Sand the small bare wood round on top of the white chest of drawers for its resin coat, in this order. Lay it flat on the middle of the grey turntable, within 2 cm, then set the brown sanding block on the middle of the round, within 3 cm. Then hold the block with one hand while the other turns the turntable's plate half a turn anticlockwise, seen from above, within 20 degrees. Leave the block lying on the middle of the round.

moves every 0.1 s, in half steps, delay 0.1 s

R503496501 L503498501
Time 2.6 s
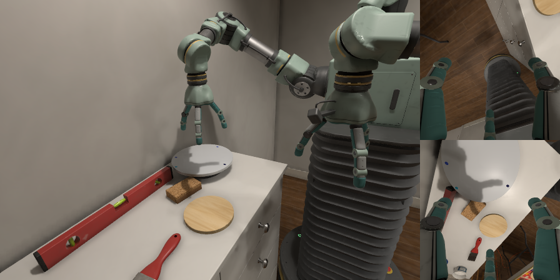C523 R491564419500600500582500443142t500418647i571541647m429541647e518487482 L567561355500600500418500557142t500582647i571459647m429459647e632512329

Rt500498499i502501499m498501499
Rt500490495i509505495m491505495
Rt500481488i518510489m482510489
Rt500477483i521512484m479512484
Rt500482485i517510486m483510486
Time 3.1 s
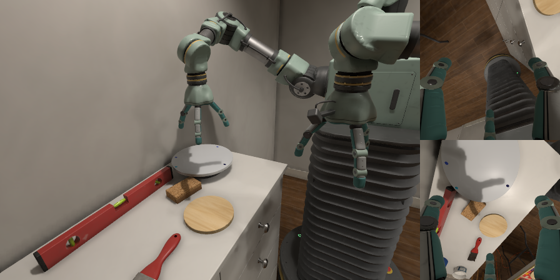C523 R491564418500600500582500443142t500405639i582547640m418547640e518487482 L567561355500600500418500557142t500582647i571459647m429459647e632512329

hold
hold
hold
R504500500t500501501
R504508491497496495500t500509508i491495506m509495506
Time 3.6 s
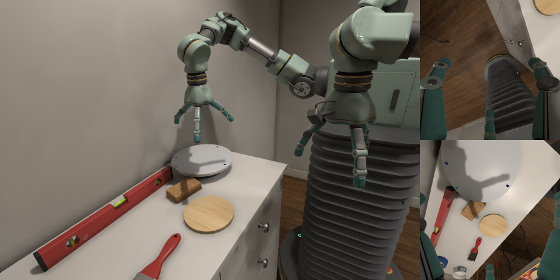C523 R491564418500600500582500443142t500391627i595555629m405555629e518487482 L567561355500600500418500557142t500582647i571459647m429459647e632512329

R504522476492492486500t500512510i489494508m511494508
R504540457487488480500t500511509i489494508m511494508
R504556441482484476500t500508505i490494507m510494507
R505568429482480478500t500505504i494496505m506496505
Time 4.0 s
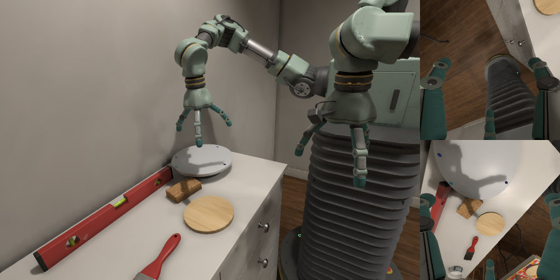C523 R491568414508600496585491447142t500403637i585549637m415549637e513493478 L567561355500600500418500557142t500582647i571459647m429459647e632512329

R507574420484478482500t500504503i495497504m505497504
R511578415488476491500t500503502
R512578413493476500500i497498502m503498502
R513578412500478512500t500506502i491495504m509495504
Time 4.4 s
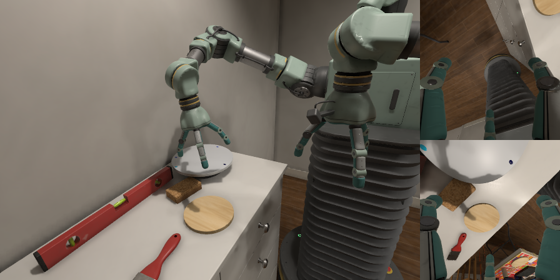C523 R492581400519598490589478460142t500408640i579545641m421545641e508501466 L567562355500600500418500557142t500582647i571459647m429459647e632512329

R516574415506480522500t500501500i497499501m503499501
R516564427510484527500t500503502i494497503m506497503
R514550442510486527500t500507504i493496504m507496504
R511534460509492523500t500499500i505502498m495503498
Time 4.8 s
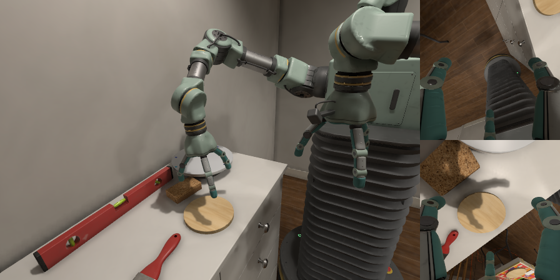C523 R494593387511599494594488469142t500411641i574543644m426543644e508502451 L567561355500600500418500557142t500582647i571459647m429459647e632512329

R508522474508494516500
R505510485m492504496
hold
R502498499499500503500i501501499
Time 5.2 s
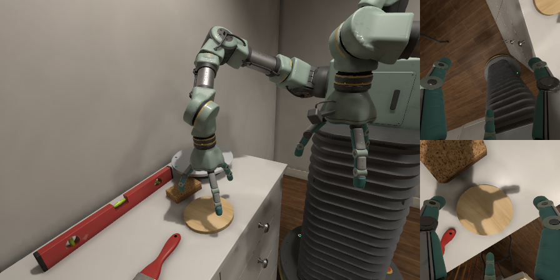C523 R495598382500600500596500473142t500410642i578544642m422545642e511502440 L567561355500600500418500557142t500582647i571459647m429459647e632512329

R503496501
hold
hold
R499520498e491526489
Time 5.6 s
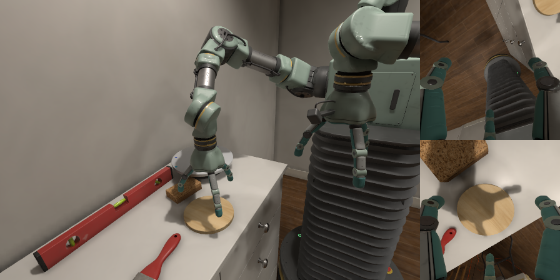C523 R495598382500600499596500473142t500409641i578545642m421545642e511501440 L567561355500600500418500557142t500582647i571459647m429459647e632512329

R493542497
R491558496
R493558497 L503498501
R496548498
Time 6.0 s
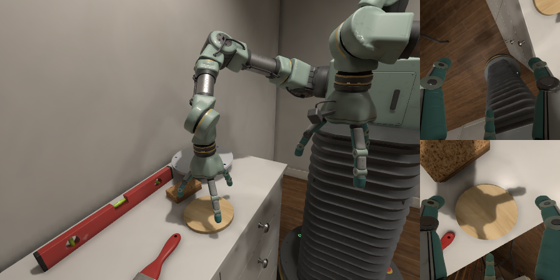C523 R493604381500600500596500473142t500409641i578545642m421545642e509506439 L567561355500600500418500557142t500582647i571459647m429459647e632512329

R502534499
R503518501
hold
hold
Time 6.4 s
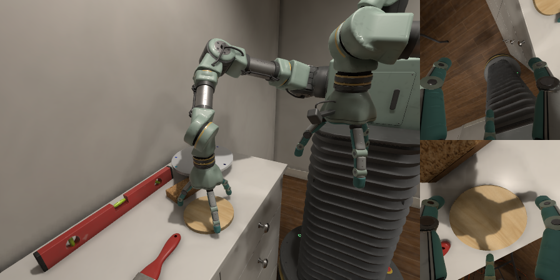C523 R493611381500600499596500473142t500409641i578545642m421545642e508510436 L567561355500600500418500557142t500582647i571459647m429459647e632512329

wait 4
R506494501
hold
hold
hold
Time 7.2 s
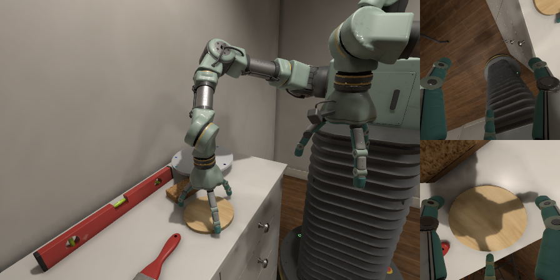C523 R493611381500600499596500473142t500409641i578545642m421545642e508510436 L567561355500600500418500557142t500582647i571459647m429459647e632512329

Rt500503502i499499501m503498502
Rt500511505i491495505m511494505
Rt500512505i490495505m511494505
Ri491495504m510495503
Rt500505501i492496501m496502498
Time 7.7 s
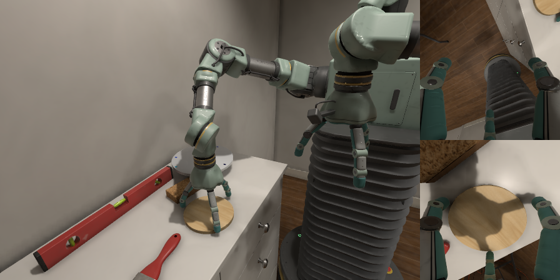C523 R493611381500600499596500473142t500419646i571541646m429541645e508510437 L567561355500600500418500557142t500582647i571459647m429459647e632512329

Rt500492497i494497501m495503498
Ri495497500
Rt500500501i495496502m513492504
Rt500508504i491494503m519489506
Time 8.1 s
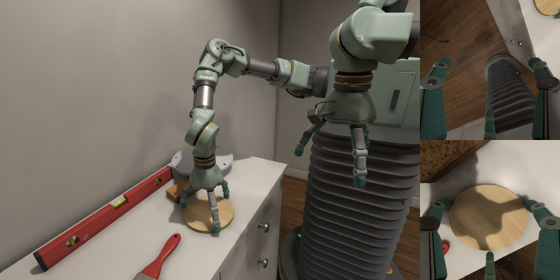C523 R493611381500600499596500473142t500414644i564538647m425543644e508510437 L567561355500600500418500557142t500582647i571459647m429459647e632512329

Rt500510504i490494503m519489505
Rt500507503i491496502m514493503
Ri491496501m511494502
R501502502t500505502m508496501
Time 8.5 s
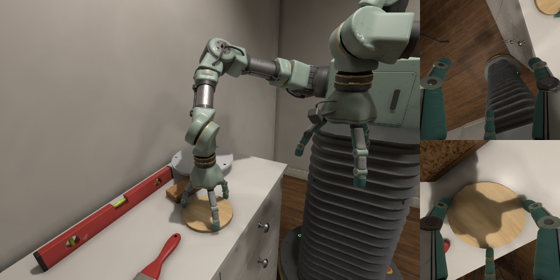C523 R493611381499600499596500473134t500419647i562535648m437536647e508510437 L567561355500600500418500557142t500582647i571459647m429459647e632512329

Rt500505502
hold
hold
R503496501
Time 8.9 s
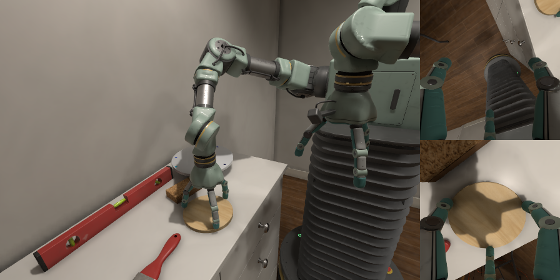C523 R493610380499600499596500473131t500420648i561535647m438536647e508510437 L567561355500600500418500557142t500582647i571459647m429459647e632512329

Rt500501500i497499501m503498501
Rt500495497i508505498m493504498
R502500503t500490495i517510495m484509495
Rt500488494i518511494m482510494
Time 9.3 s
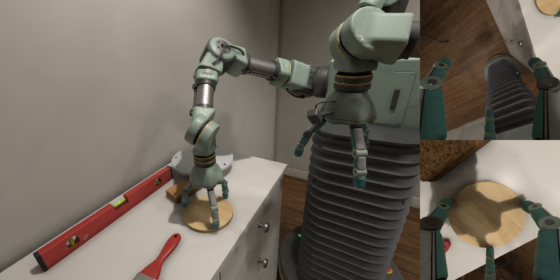C523 R493610380499600499596500473136t500419646i563536647m436537647e508509436 L567562355500600500418500557142t500582647i571459647m429459647e632512329

Rt500492496
Rm495503498
R503498501i502501499
R503502501
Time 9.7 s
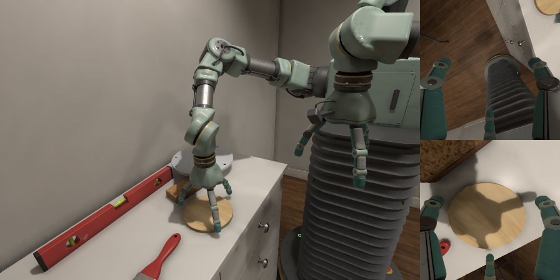C523 R493611381500600499596500473142t500409641i578546642m421545641e508509437 L567561355500600500418500557142t500582647i571459647m429459647e632512329

R504508502
R504512502t500501500
R504512502
R502510503
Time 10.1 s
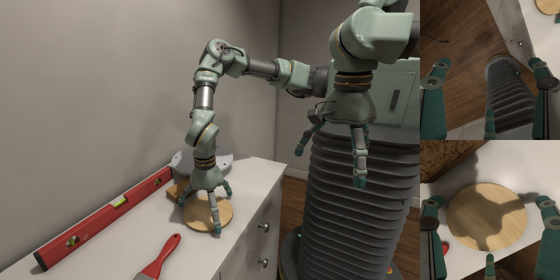C523 R493613381500600499596500473142t500409641i579546642m421546642e508511436 L567561355500600500418500557142t500582647i571459647m429459647e632512329

R501506502
hold
hold
hold
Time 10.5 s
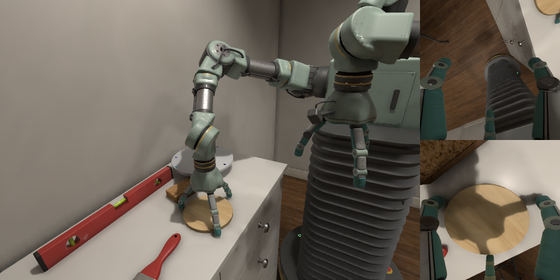C523 R493614381500600499596500473142t500410641i579546642m421546642e508511436 L567561355500600500418500557142t500582647i571459647m429459647e632512329

Rt500503502i496497503m505497503
Rt500511505i489493505m511493505
Rt500511505i489493505m511493505
Rt500509503i490494503m509495503
Rt500495498i492496502m496503498
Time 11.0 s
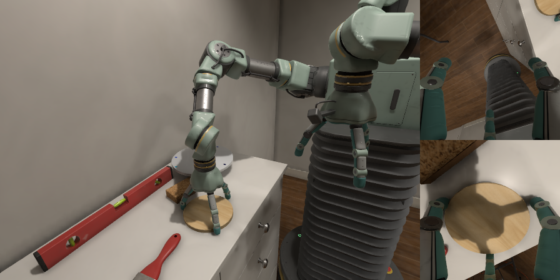C523 R493614381500600499596500473142t500417645i572541645m428541645e508511436 L567561355500600500418500557142t500582647i571459647m429459647e632512329

Rt500493497i492496501m495503498
Rt500497499i495497502m506496502
R503498501t500508503i486492504m517490505
Rt500515506i479488505m525485506
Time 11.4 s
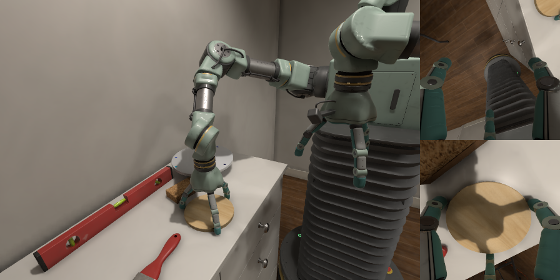C523 R493614381500600500596500473142t500415644i568539645m431540646e508511436 L567561355500600500418500557142t500582647i571459647m429459647e632512329

Rt500517506i474486504m526485504
hold
hold
R502480503500502500500
R501460509500504500500
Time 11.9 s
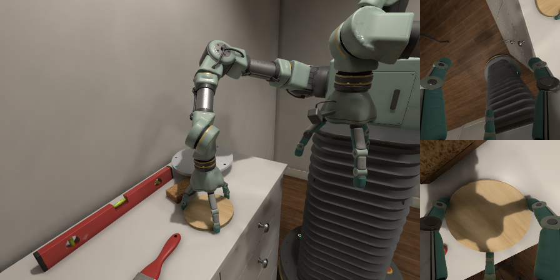C523 R493613381500600500596500473142t500417646i567538646m433538646e508511436 L567561355500600500418500557142t500582647i571459647m429459647e632512329

R500436523500510500500
R500424545498516501500
R498422572500522500500
R495430595500524500500
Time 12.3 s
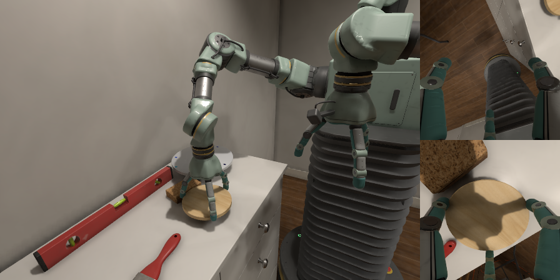C523 R493604385500600500594500467142t500416646i566537646m433538646e509505441 L567561355500600500418500557142t500582647i571459647m429459647e632512329

R493446610500526500500
R492462620500528500500
R493474625500528500500e502490614
R492482627503528501500e505500614
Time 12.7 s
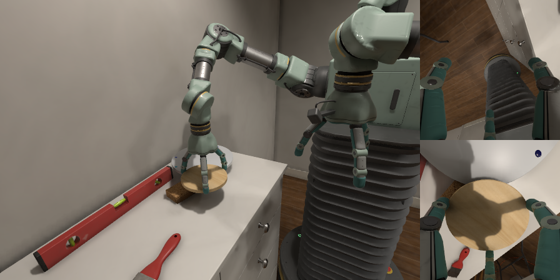C523 R491596404500600499588500453142t500417646i566537646m433538646e509498459 L567561355500600500418500557142t500582647i571459647m429459647e632512329

R492488627503526501500e510506614
R492492627503526501500
R494498626502526499500
R494502624502526499500
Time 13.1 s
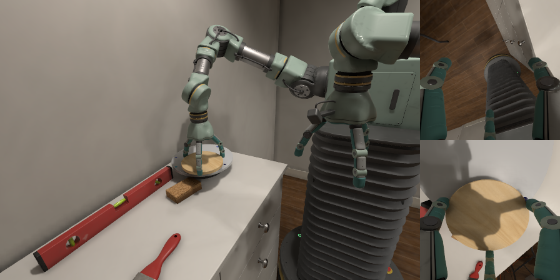C523 R488594428500600500579500438142t500417646i566537646m433538646e512499485 L567561355500600500418500557142t500582647i571459647m429459647e632512329

R493508610502524499500
R496514592502522499500
R496520566501516502500
R500522542501510502500
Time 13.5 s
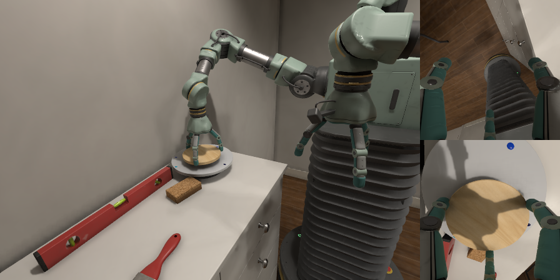C523 R487596443501600499571499429142t500417646i566537646m433538646e515501497 L567561355500600500418500557142t500582647i571459647m429459647e632512329

R502514522
hold
R502498503
hold
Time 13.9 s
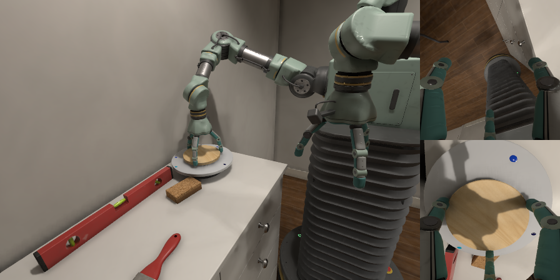C523 R487599447500600500568500427142t500417646i566537646m433538646e516502500 L567561355500600500418500557142t500582647i571459647m429459647e632512329

hold
R503498501
R506502501500502500500
R506506501
R506508501
R503510501
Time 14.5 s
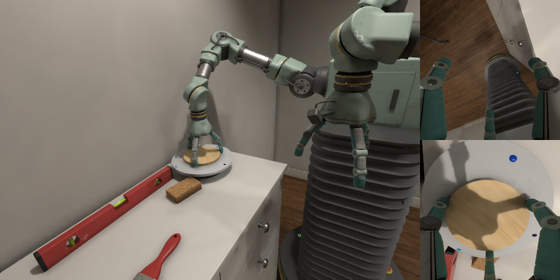C523 R487600447500600500568500426142t500417646i566537646m433538646e516503500 L567561355500600500418500557142t500582647i571459647m429459647e632512329

R503496501
hold
hold
hold
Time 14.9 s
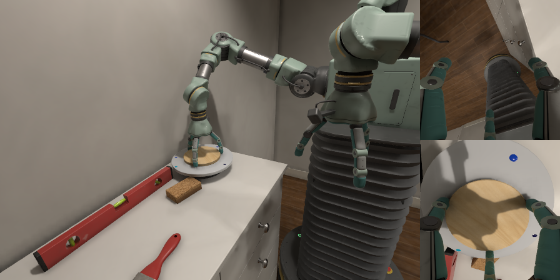C523 R487601447500600499568499426142t500416646i566537646m433538646e515503500 L567561355500600500418500557142t500582647i571459647m429459647e632512329

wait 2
R504494502t500513504i478490504m523489504
Rt500506502i490495502m510495502
Rt500499500i501500500m499500500
Rt500498500i502501500m498501500
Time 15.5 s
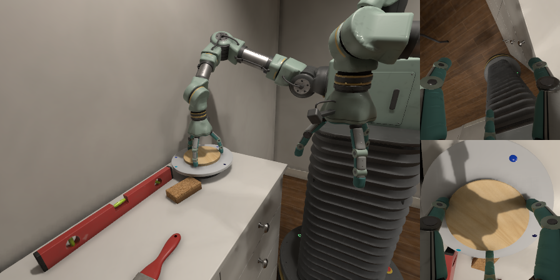C523 R487600447500600500568500426142t500416645i567537646m432538646e515503500 L567561355500600500418500557142t500582647i571459647m429459647e632512329

Rt500497499i502501500m498501500
R503492501t500497498i503502500m497502500
R501480497t500492495i509506497m492505497
R499464491t500497498m493505497
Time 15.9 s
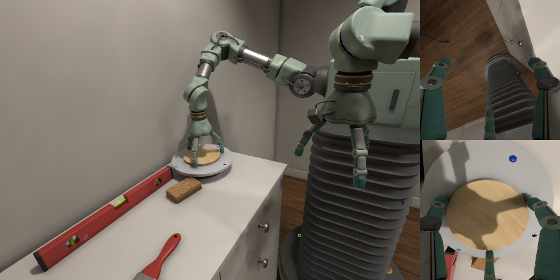C523 R487600447500600500568500427142t500412644i570539645m429540645e516503500 L567561355500600500418500557142t500582647i571459647m429459647e632512329

R494448471500498500500t500500499
R489444448i502502499
R479454421501498502500
R471472400501498502500i500501500
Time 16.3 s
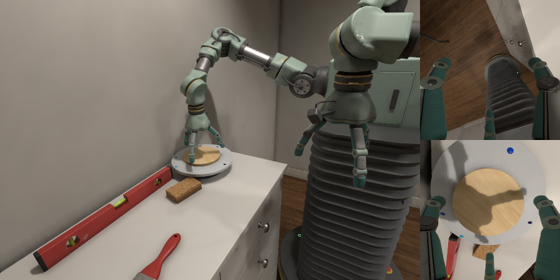C523 R485592442500600500568500427142t500411642i577544643m423544643e516499497 L567561355500600500418500557142t500582647i571459647m429459647e632512329

R468490388
R469504385499498503500i499500500
R474512394
R480516407499496503500
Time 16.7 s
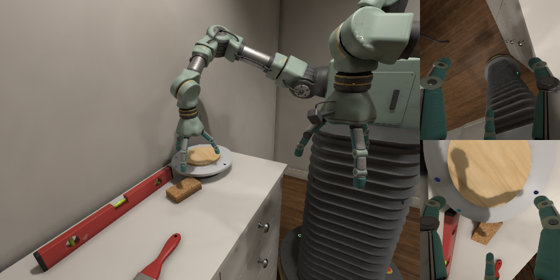C523 R480591423499600501569502428142t500411642i577544643m423544643e511498480 L567562355500600500418500557142t500582647i571459647m429459647e632512329

R486518429
R492516449
R496510472
R499502487
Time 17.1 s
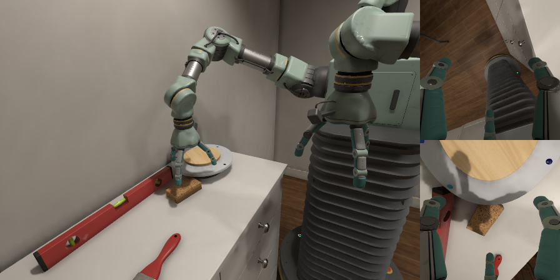C523 R477594411498600501570502429142t500411642i577544643m423544643e508500466 L567561355500600500418500557142t500582647i571459647m429459647e632512329

R502498496
R503496501498500501500
hold
hold
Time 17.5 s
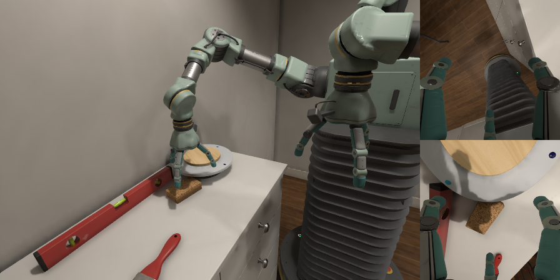C523 R476595410498600501570502429142t500411642i577544643m423544643e508501464 L567561355500600500418500557142t500582647i571459647m429459647e632512329

R500514493t500508505i493496504m507496504 L499498506504500502500
R497532483t500511505i490494504m511494504 L492498510509500506500
R494552478t500511503 L486498516514498510500
R494560478t500508501i491495501m509495501 L481500519515498512500
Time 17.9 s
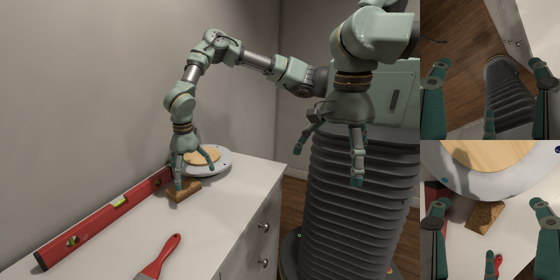C523 R476599408498600501570502429142t500421647i568539646m432539646e507503461 L566561356498600504418496556142t500582647i571459647m429459647e632514328

R496560486i489494500m511494500 L479498520516498514500
R499554491i490494500m510494500 L479498523518498514500
R501542497t500504500i490494500m510494500 L479496523518498514500
R503528501t500509500i490494500m510494500 L478496521518498514500
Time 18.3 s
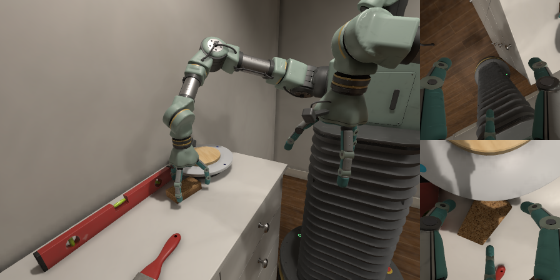C523 R475609406498600501570502429123t500425647i558533647m442533647e505508457 L562562359491599512418485555142t500582647i571459647m429459647e632518327

R503516501t500510500i490494500m510494500 L478496518518498514500
Rt500510500i490494500m510494500 L478496518518498514500
Rt500509500i490494500m510494500 L478494518518498514500
Rt500509500i490494500m511494500 L480494517518498514500
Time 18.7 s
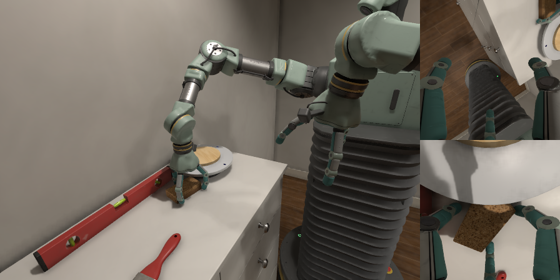C523 R475612406498600501570502429097t500437647i546527647m454526647e504511455 L557561363482596523419473552142t500582647i571459647m429459647e631523326

Rt500509500i490494500m511494500 L479492515518498514500
Rt500509500i490494500m511494500 L479494515518498514500
Rt500509500i490495500m509495500 L479492515518498514500
Rt500497500i495497500m499500500 L479492515518498514500
